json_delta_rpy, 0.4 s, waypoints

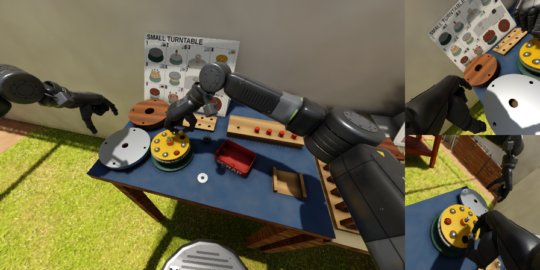R 491 124 81, 0 4 -100, -13 99 4, 6, tips 18 31 107, 18 60 108, 7 44 67, -10 41 60, -22 41 54. L 502 397 103, 0 0 -100, -95 30 0, 56, tips 15 2 125, 15 -95 125, 7 -43 75, -10 -41 66, -21 -39 60. Base. Head 6 40. Camera 156 11 465, 65 7 -76, 10 -100 -1

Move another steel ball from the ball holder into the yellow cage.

{"right": {"position": {"x": -2.2, "y": -1.7, "z": -19.7}, "rotation": {"roll": -0.1, "pitch": 0.1, "yaw": -1.5}, "grip": 0.03, "thumb": {"thumb_x": -1.0, "thumb_y": 1.7, "thumb_z": -1.3}, "index": {"index_x": 0.5, "index_y": -3.9, "index_z": -1.9}, "middle": {"middle_x": 0.0, "middle_y": 0.1, "middle_z": -0.3}, "ring": {"ring_x": -0.1, "ring_y": -0.1, "ring_z": 0.0}, "little": {"little_x": 0.3, "little_y": 0.0, "little_z": -0.3}}, "left": {"position": {"x": -0.2, "y": -0.1, "z": 0.1}, "grip": 0.59, "thumb": {"thumb_x": 0.0, "thumb_y": 0.3, "thumb_z": 0.0}, "index": {"index_x": -0.2, "index_y": -0.3, "index_z": 0.8}, "middle": {"middle_x": 0.0, "middle_y": 0.0, "middle_z": 0.1}, "ring": {"ring_x": -0.1, "ring_y": -0.1, "ring_z": 0.0}, "little": {"little_x": 0.0, "little_y": -0.1, "little_z": 0.3}}, "base": {"forward": 0.0, "left": 0.1, "turn_left": 0.0}}
